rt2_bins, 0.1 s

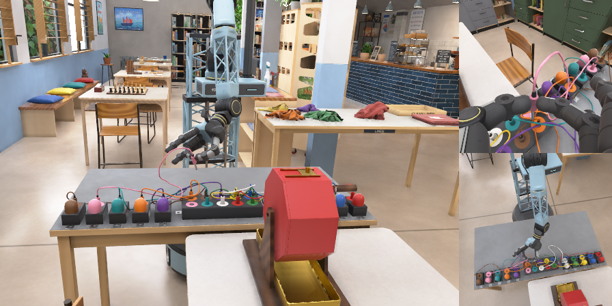R 795 -297 203, 58 -62 -52, -76 -65 -7, 6, tips 0 -18 158, 30 94 176, 0 11 161, -30 94 176. Base. Camera 1984 -549 614, -91 29 -31, 30 95 4

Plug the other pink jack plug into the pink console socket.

0 135 125 117 121 126 128 255 128 128 128 128 128 128 128 128 128 128 128 128 128 128 128
